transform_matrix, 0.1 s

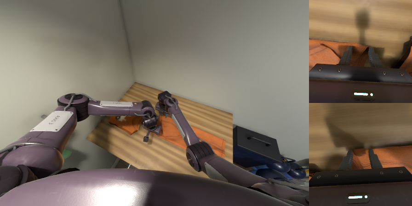R 554 -24 460, -2 -4 -100, -34 -94 4, 41. L 413 37 461, 12 -8 -99, 34 94 -3, 41. Base. Head 5 52. Camera 132 7 1154, 61 5 -79, 9 -100 0
right matrix: 0.940 -0.342 -0.017 0.554 -0.342 -0.939 -0.037 -0.024 -0.003 0.040 -0.999 0.460; gripper: 0.041
left matrix: -0.932 0.343 0.117 0.413 0.336 0.939 -0.078 0.037 -0.137 -0.034 -0.990 0.461; gripper: 0.041
base: 0.000 0.000 0.000
head: 0.088 0.907

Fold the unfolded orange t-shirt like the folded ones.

right matrix: 0.938 -0.346 -0.020 0.553 -0.347 -0.937 -0.047 -0.024 -0.003 0.051 -0.999 0.454
left matrix: -0.932 0.343 0.114 0.413 0.334 0.938 -0.093 0.036 -0.139 -0.049 -0.989 0.455
base: 0.000 0.000 0.001
head: 0.090 0.907
